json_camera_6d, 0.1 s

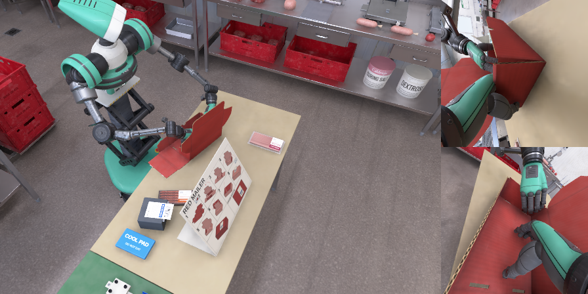R -163 -20 1718, 1 64 77, 80 -47 38, 89, tips 10 -5 124, 21 101 126, 4 96 125, -13 100 121, -28 98 105. L -29 -106 1776, 52 81 27, 66 -58 47, 5, tips 12 -39 122, 21 -58 123, 4 -60 123, -13 -61 121, -28 -64 109. Base. Camera 2119, 1 -64 -77
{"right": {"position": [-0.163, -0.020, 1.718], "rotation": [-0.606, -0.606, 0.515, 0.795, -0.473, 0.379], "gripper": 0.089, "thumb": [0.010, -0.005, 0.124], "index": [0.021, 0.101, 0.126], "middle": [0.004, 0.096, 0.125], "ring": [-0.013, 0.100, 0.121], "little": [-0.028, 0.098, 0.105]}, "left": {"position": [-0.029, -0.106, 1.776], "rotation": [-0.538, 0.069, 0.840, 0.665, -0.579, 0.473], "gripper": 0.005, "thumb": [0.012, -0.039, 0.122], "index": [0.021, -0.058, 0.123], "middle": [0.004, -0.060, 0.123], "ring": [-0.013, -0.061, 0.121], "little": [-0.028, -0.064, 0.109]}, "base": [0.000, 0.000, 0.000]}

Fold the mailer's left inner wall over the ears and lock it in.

{"right": {"position": [-0.164, -0.013, 1.727], "rotation": [-0.608, -0.614, 0.504, 0.794, -0.476, 0.379], "gripper": 0.089, "thumb": [0.015, -0.004, 0.125], "index": [0.021, 0.102, 0.126], "middle": [0.004, 0.098, 0.126], "ring": [-0.013, 0.100, 0.121], "little": [-0.028, 0.101, 0.105]}, "left": {"position": [-0.030, -0.091, 1.790], "rotation": [-0.523, 0.070, 0.849, 0.682, -0.563, 0.467], "gripper": 0.000, "thumb": [0.018, -0.059, 0.113], "index": [0.021, -0.052, 0.121], "middle": [0.004, -0.059, 0.122], "ring": [-0.013, -0.061, 0.121], "little": [-0.028, -0.064, 0.109]}, "base": [0.000, 0.000, 0.000]}
